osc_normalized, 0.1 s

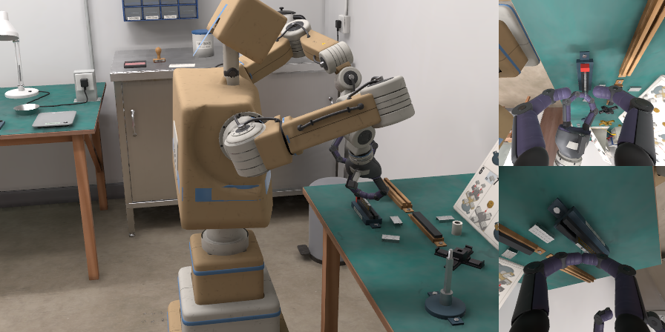R 383 -39 55, 27 31 -91, -76 65 0, 0, tips 0 -7 130, 0 6 131. L 377 62 115, -1 -40 -92, 100 0 -1, 30, tips 0 24 130, 0 -23 130. Base. Camera -156 -1520 729, 14 93 -35, 99 -16 -2

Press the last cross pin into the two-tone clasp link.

[0.000, 0.000, 0.000, 0.000, 0.000, 0.000, 0.99, 0.000, 0.000, 0.000, 0.000, 0.000, 0.000, 0.000, 0.000, 0.000, 0.000, 0.000, 0.000, 0.52, 0.000, 0.000, 0.000, 0.000, 0.000, 0.000, 0.000, 0.000, 0.000]
